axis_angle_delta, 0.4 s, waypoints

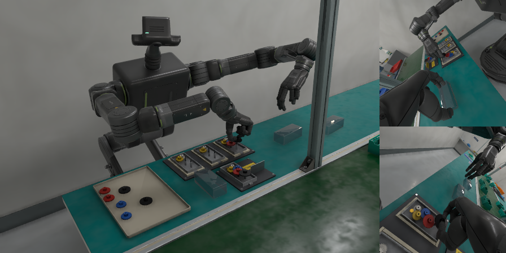R 505 125 47, 0 0 -100, -10 100 0, 0, tips 18 35 106, 19 56 108, 7 45 63, -10 43 56, -22 41 51. L 502 380 121, 0 0 -100, -17 99 0, 59, tips 15 -10 125, 24 -84 125, 6 -84 125, -10 -40 66, -21 -39 60. Base. Camera 1400 -604 661, -78 46 -43, 54 84 -7

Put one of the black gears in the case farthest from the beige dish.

right position: 0.0 0.0 -1.4; rotation: -0.25 0.38 -0.89 0.5; gripper: 0.0; thumb: 0.1 0.4 -0.1; index: 0.1 -0.5 -0.2; middle: 0.0 0.0 0.0; ring: 0.0 0.0 0.0; little: 0.1 -0.1 0.1
left position: 0.0 0.0 0.0; gripper: 6.0; thumb: 0.0 0.0 0.0; index: 0.0 0.1 0.0; middle: 0.0 0.0 0.0; ring: 0.0 0.0 0.0; little: 0.0 0.0 0.0
base: 0.0 0.0 0.0
